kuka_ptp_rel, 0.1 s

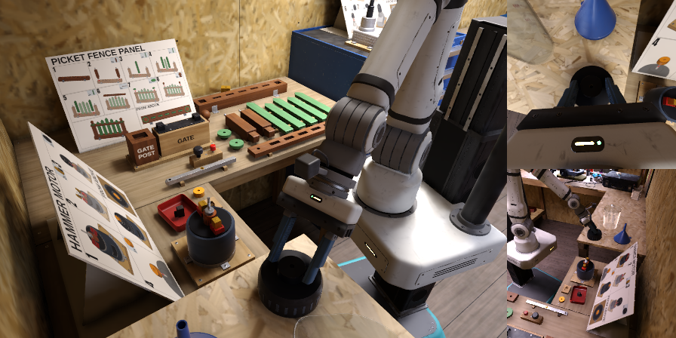R joints -31 -2 133 -1 12 1, 458 241 199, 52 31 -80, 52 -86 0, 52. Torso joints 381. Camera 636 533 614, -29 -76 -58, -94 34 2

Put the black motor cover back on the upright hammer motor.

PTP_REL {A1 0.06, A2 0.06, A3 -0.04, A4 0.17, A5 0.01, A6 -0.20}
